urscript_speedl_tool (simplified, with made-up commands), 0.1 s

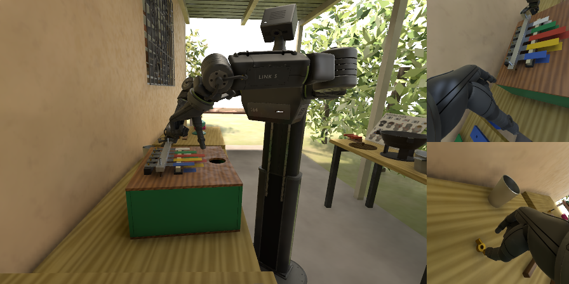R -290 411 1201, 0 100 0, -59 0 81, 20, tips 13 16 104, 13 62 105, 5 37 63, -8 34 55, -18 33 50. L -67 143 538, 0 100 0, 83 0 -56, 60, tips 13 11 103, 13 -87 104, 5 -37 62, -8 -34 55, -18 -32 50. Base. Camera 1318, 0 25 97, 100 -2 0

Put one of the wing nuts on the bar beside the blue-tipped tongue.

right: speedl(in_tool([-0.009, 0.006, 0.076, 0.00, 0.00, 0.00]), a=5)
right: rq_move(192)
right: set_thumb([0.000, 0.000, 0.000])
right: set_index([0.000, 0.000, 0.000])
right: set_middle([0.000, 0.000, 0.000])
right: set_ring([0.000, 0.000, 0.000])
right: set_little([0.000, 0.000, 0.000])
left: speedl(in_tool([0.000, 0.000, 0.000, 0.00, 0.00, 0.00]), a=5)
left: rq_move(65)
left: set_thumb([0.000, 0.000, 0.000])
left: set_index([0.000, 0.000, 0.000])
left: set_middle([0.000, 0.000, 0.000])
left: set_ring([0.000, 0.000, 0.000])
left: set_little([0.000, 0.000, 0.000])
set_base([0.000, 0.000, 0.00])
